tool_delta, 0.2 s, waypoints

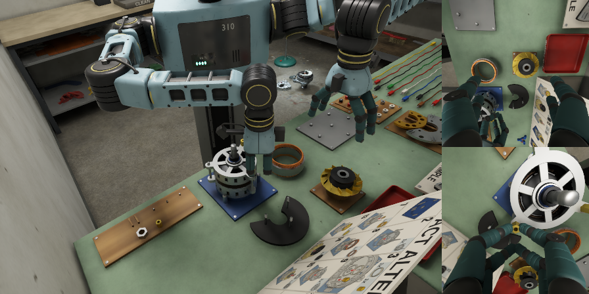R 49 487 477, 0 100 0, 12 0 99, 6, tips 19 -10 130, 19 12 130, -19 4 128, -19 -5 128. L 233 391 524, 0 100 0, 59 0 -81, 110, tips 19 63 131, 19 -63 131, -19 -63 131, -19 63 132. Base. Camera 611, -6 65 76, 100 9 0

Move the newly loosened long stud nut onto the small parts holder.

R508516496500501393494t500528482i500458465m500466470r500535470 L500499500500501501501t500501500i500499500m500499500r500501500 B500499500
